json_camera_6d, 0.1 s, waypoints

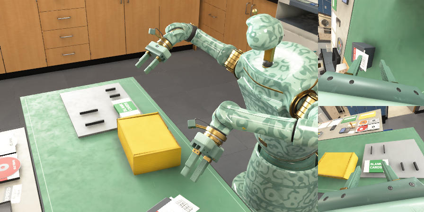R -68 -162 1520, -67 73 -12, -57 -41 71, 60. L 93 205 1064, -54 84 -7, 53 40 75, 50. Base. Camera 1582, 0 -87 -50
{"right": {"position": [-0.068, -0.162, 1.520], "rotation": [-0.472, -0.545, -0.693, -0.572, -0.408, 0.711], "gripper": 0.060}, "left": {"position": [0.093, 0.205, 1.064], "rotation": [-0.653, -0.370, 0.661, 0.527, 0.405, 0.747], "gripper": 0.050}, "base": [0.000, 0.000, 0.000]}

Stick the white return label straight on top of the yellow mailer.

{"right": {"position": [-0.070, -0.161, 1.521], "rotation": [-0.473, -0.548, -0.689, -0.566, -0.411, 0.715], "gripper": 0.060}, "left": {"position": [0.090, 0.234, 1.020], "rotation": [-0.698, -0.352, 0.623, 0.468, 0.434, 0.770], "gripper": 0.050}, "base": [0.000, 0.000, 0.000]}
